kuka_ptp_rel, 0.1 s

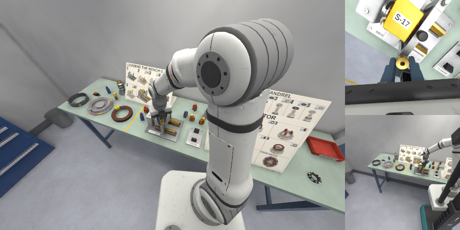R joints -36 14 120 0 46 -167, 406 251 152, 1 0 -100, 40 -92 0, 25. Torso joints 506. Base. Head 4 49. Camera 1 156 684, 65 5 -76, 8 -100 0

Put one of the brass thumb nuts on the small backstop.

PTP_REL {A1 0.05, A2 0.36, A3 0.19, A4 0.01, A5 -0.55, A6 -0.05}
GRIP(0.0)
